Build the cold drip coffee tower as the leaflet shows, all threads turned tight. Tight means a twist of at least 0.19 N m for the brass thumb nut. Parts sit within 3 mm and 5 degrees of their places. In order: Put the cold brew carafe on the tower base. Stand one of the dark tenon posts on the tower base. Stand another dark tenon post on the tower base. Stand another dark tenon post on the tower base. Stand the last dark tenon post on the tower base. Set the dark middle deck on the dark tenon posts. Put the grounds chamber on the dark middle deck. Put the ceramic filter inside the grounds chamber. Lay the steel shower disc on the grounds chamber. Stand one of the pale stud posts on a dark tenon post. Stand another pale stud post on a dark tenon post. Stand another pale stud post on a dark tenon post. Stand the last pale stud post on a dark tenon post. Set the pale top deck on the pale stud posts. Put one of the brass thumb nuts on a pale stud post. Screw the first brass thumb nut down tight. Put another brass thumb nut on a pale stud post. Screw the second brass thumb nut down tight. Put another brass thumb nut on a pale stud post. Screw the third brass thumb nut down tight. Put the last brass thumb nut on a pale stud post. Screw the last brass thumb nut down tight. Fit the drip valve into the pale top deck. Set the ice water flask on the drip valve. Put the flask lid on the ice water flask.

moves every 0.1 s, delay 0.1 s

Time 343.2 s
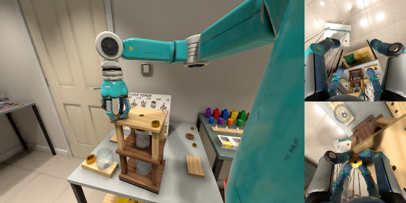C520 R470542328499600500596501474018t500484622i516500622m500516622r485500622e539489348 L404489200500600500402500482077t500545623i545500623m500454623r454500623e393456132 E450520

R501503500499560499500
R502502500499560499500i461500464m500459463
R501503500500560500500
R501503500500560500500
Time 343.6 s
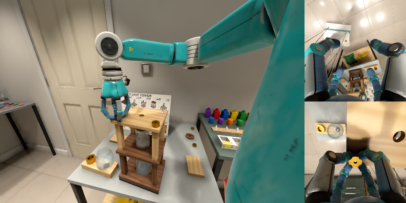C520 R470542328500600500542500409018t500484622i516500622m500516622r485500622e540491348 L404489200500600500402500482077t500545623i545500623m500454623r454500623e394456132 E450520

R502502499499560500500
R502501500499547500500
R501500500499525500500
R501499499500508499500
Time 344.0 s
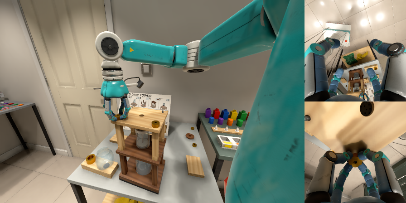C520 R470542328499600500465500406018t500484622i516500622m500516622r484500622e540493347 L404489200500600500402500482077t500545623i545500623m500454623r454500623e394456132 E450520

R502499499
hold
hold
R501499499
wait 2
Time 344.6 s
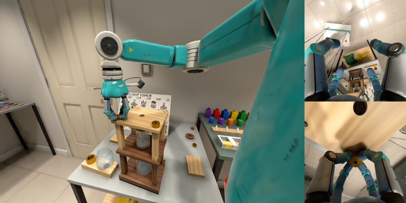C520 R470542328500600500459500409018t500484622i516500622m500516622r484500622e540494347 L404489200500600500402500482077t500545623i545500623m500454623r454500623e394456132 E450520

R501499499500508500500
R501499499500516500500
R501499499500519501500
R501499499500518501500
